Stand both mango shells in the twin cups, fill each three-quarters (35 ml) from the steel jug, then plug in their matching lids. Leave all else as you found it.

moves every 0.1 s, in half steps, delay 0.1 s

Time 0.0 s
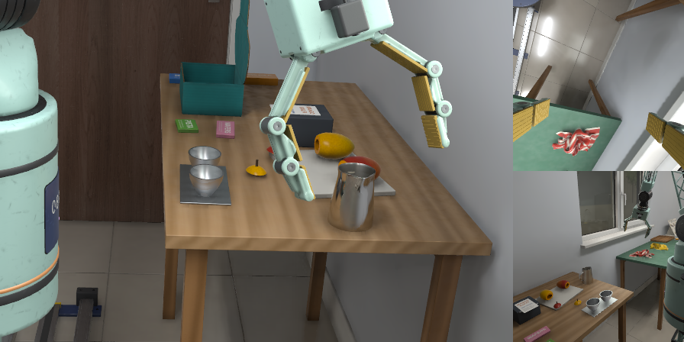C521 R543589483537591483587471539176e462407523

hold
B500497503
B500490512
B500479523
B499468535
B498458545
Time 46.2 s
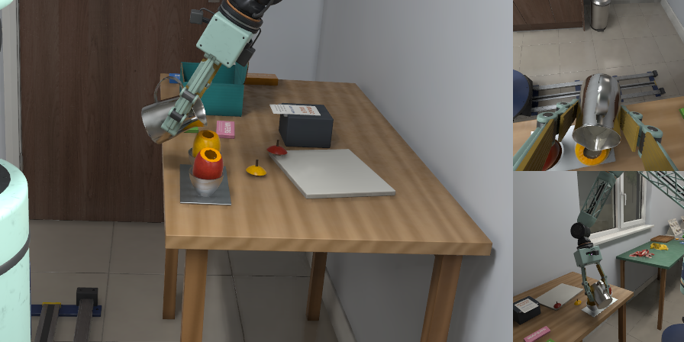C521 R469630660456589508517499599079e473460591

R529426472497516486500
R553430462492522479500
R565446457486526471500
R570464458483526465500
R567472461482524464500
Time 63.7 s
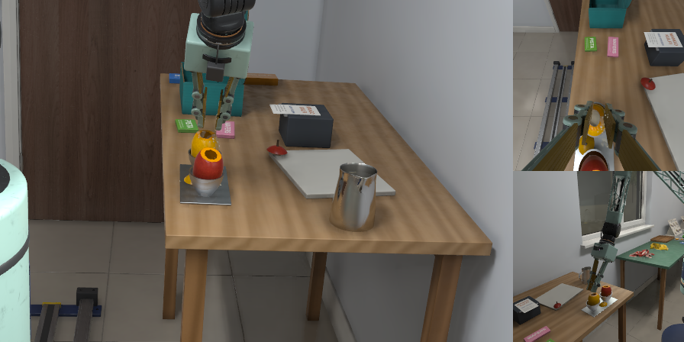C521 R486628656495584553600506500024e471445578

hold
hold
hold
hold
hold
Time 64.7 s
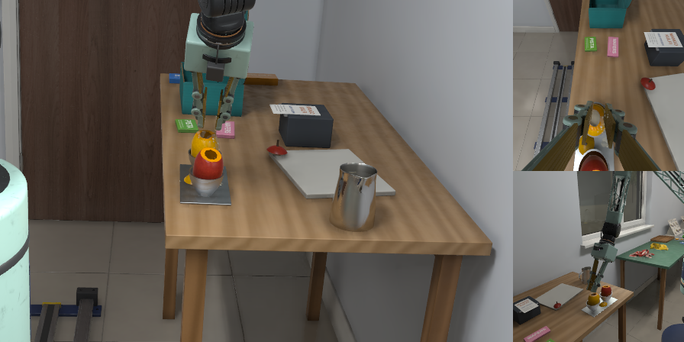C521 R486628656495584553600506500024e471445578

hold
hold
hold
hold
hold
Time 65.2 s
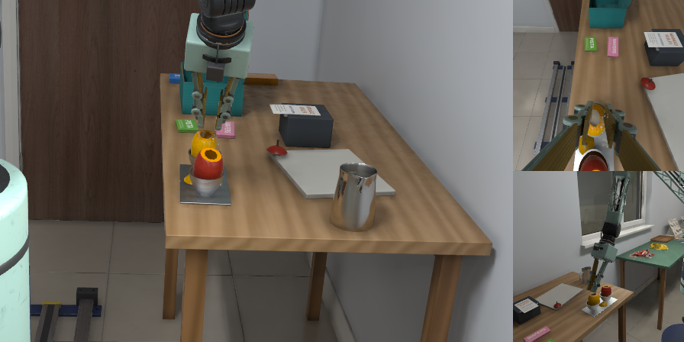C521 R486628656495584553600506500023e471445578

hold
hold
hold
hold
hold
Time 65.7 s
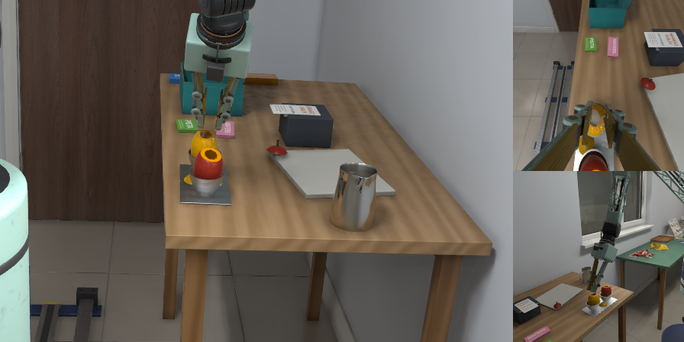C521 R486628656495584553600506500023e471445578

hold
hold
hold
hold
hold
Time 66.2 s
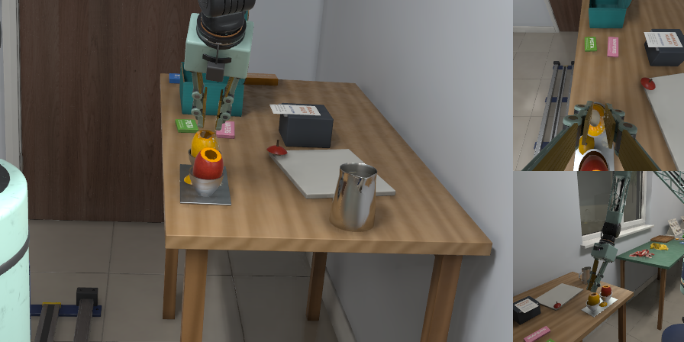C521 R486628656495584553600506500023e471445578

hold
hold
hold
hold
hold
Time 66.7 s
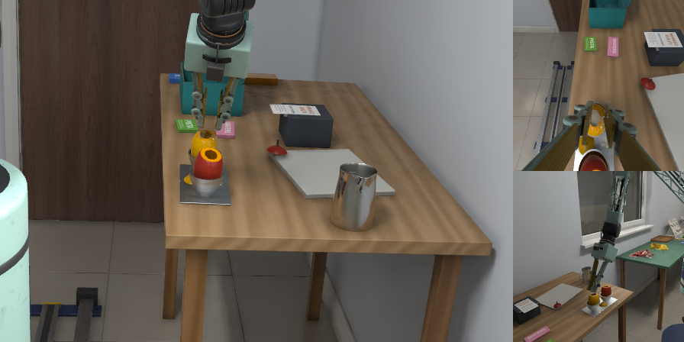C521 R486628656495584553600506500023e471445578

hold
hold
hold
hold
hold
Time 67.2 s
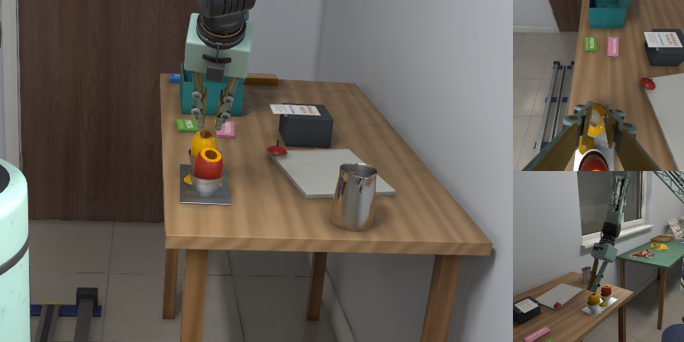C521 R486628656495584553600506500023e471445578

hold
hold
hold
R500488500499508504500
R500476500496516507500
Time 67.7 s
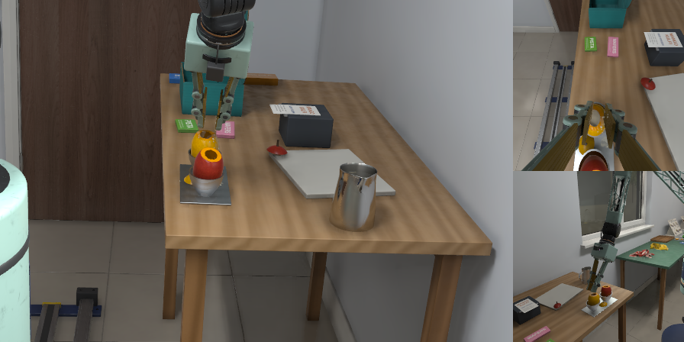C521 R486628656495584553600507499023e471445578

R494476500492532514500
R489486503489548520500
R485494505488554522500
R483496503486552517519
R486500503483538503500
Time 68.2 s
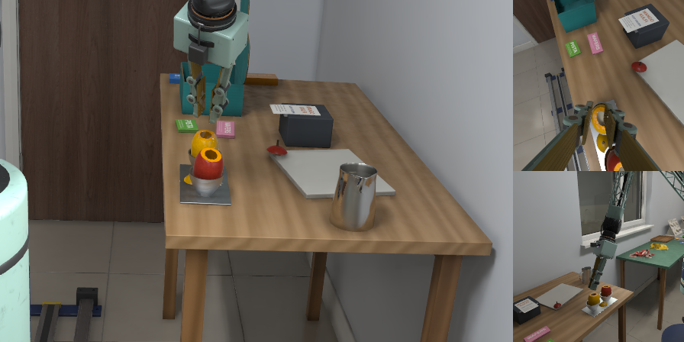C521 R484624656500588547590521462024e464440577

R485502505476520488540
R485500505470506474500
R487498505467502468540
R486498503472516474535
R486498506484534482540
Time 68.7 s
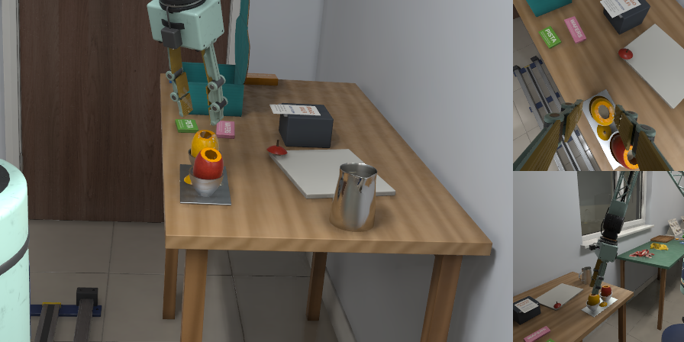C521 R480624657519595526584497446072e448439583

R486500506497550489528
R485504505504558493516
R483506506508562491500
R485506505511562491500
R485506505512562490500
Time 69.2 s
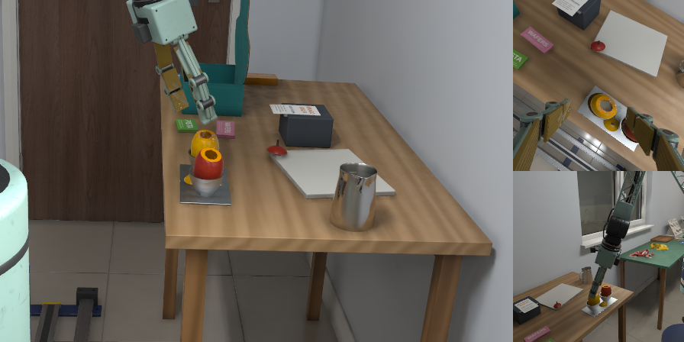C521 R476625658535593512548493413110e435443590

R486510503514560488500
R496528504510544490500
R511546505507526493500
R521548504503510497500
R518540501
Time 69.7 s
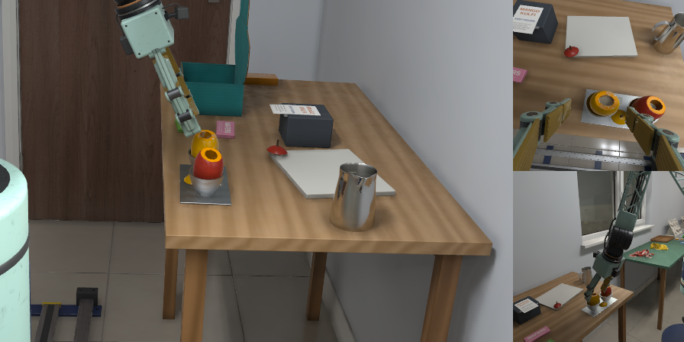C521 R476632659545589504509500400110e428452599

R517532499
R516532501
R511524502
R507518501
R504508501
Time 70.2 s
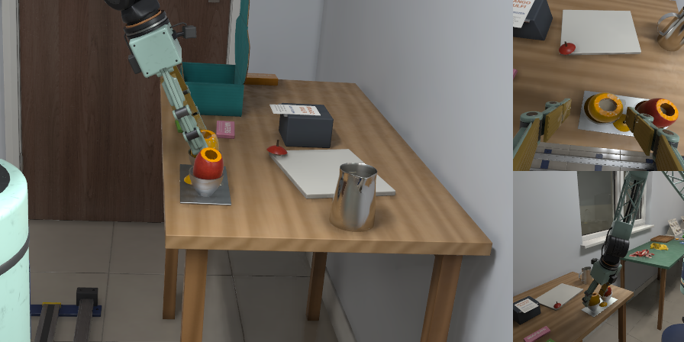C521 R479640660545589504509500400110e432459604

hold
hold
hold
hold
hold
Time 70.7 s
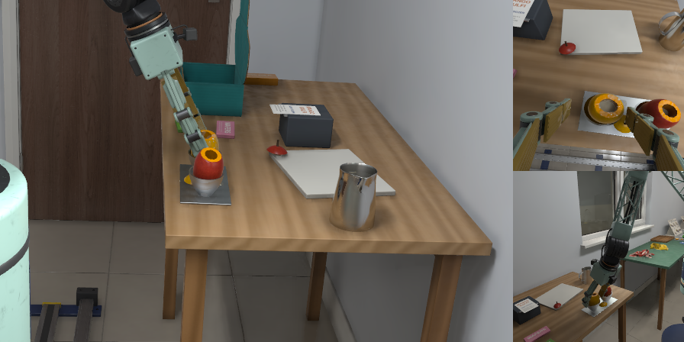C521 R480641660545589504509500400110e433460605

hold
hold
hold
hold
hold
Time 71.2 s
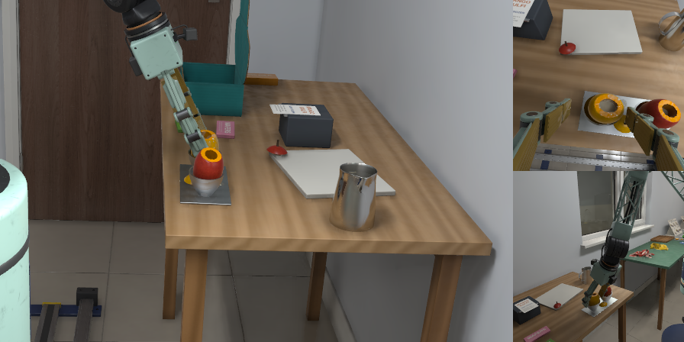C521 R480641660545589504509500400110e433460605

hold
hold
hold
hold
hold
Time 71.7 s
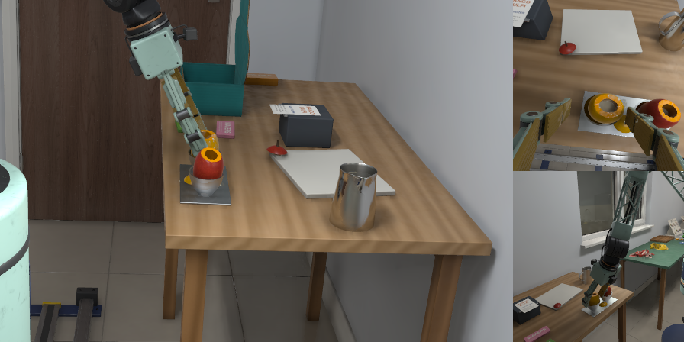C521 R480641660545589504509500400110e433460605

hold
hold
hold
hold
hold
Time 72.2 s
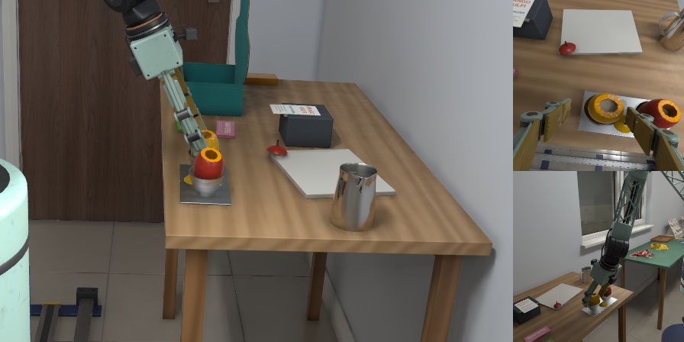C521 R480641660545589504509500400110e433460605

hold
hold
hold
hold
hold
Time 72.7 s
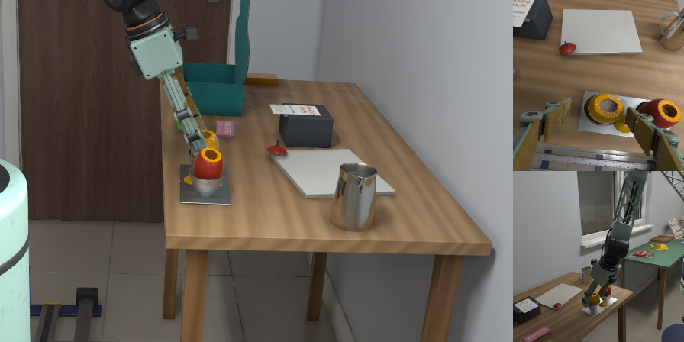C521 R480641660545589504509500400110e433460605

hold
hold
R506510500
R511520500
R514526500
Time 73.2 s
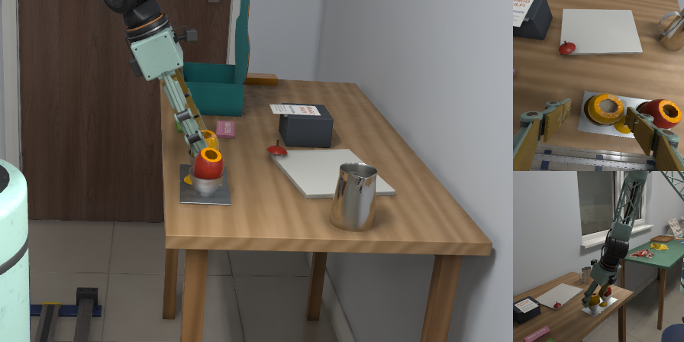C521 R480642660545589504509500400110e433460605

R511524500
R511524500
R513524501
R511522500
R508520500
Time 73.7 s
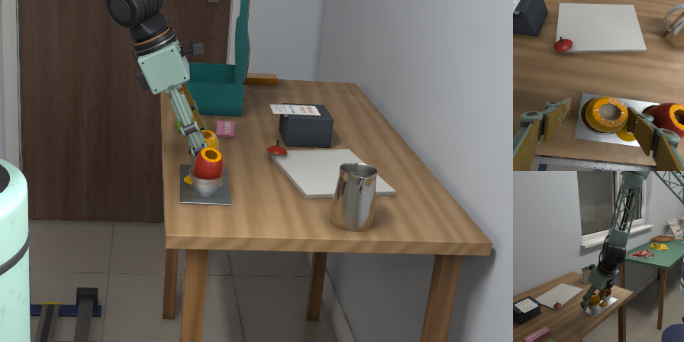C521 R484649660545589504509500400110e436465608

R506518500
R503514500
R496508499
R490502499
R484500499
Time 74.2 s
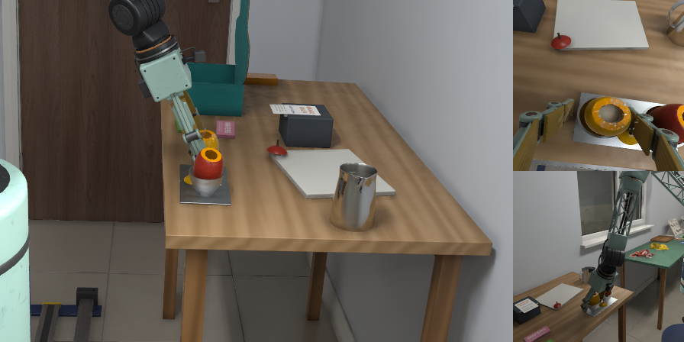C521 R484652660545589504509499400109e437469610

R484500499
R484500496
R486500498
R486500498
R490500499
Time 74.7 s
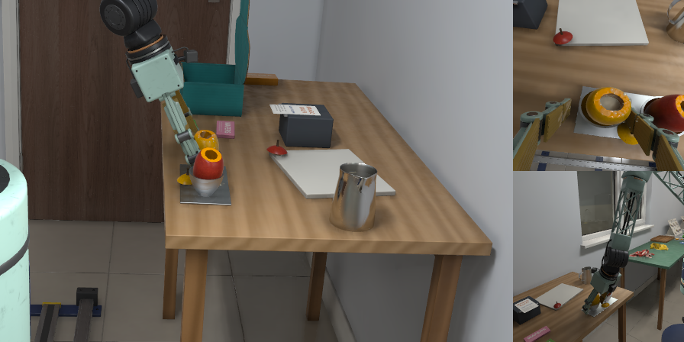C521 R481652659545589504510500400110e434468610

R493500499
hold
hold
hold
hold
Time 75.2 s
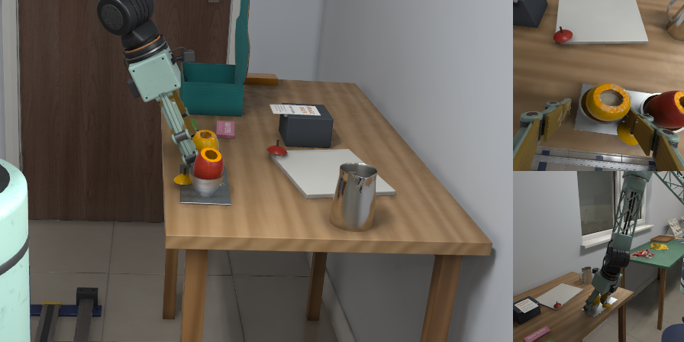C521 R479652659545589504509500400110e433468610

R499500501
hold
R496500502
hold
R497492500
